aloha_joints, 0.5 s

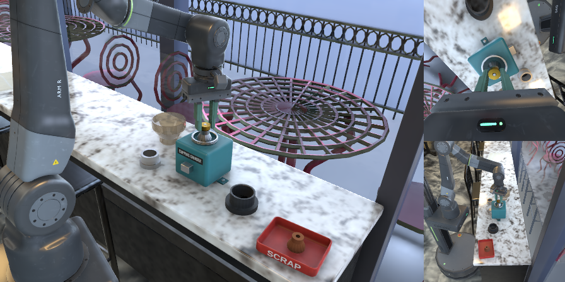R joints -13 19 90 0 71 113, 479 32 144, 0 0 -100, -99 17 0, 26. Torso joints 504. Camera -8 -663 574, 52 70 -49, 82 -57 4
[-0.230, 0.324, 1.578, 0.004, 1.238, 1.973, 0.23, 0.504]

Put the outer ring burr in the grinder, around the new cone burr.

[-0.230, 0.320, 1.571, 0.004, 1.250, 1.980, 0.42, 0.504]
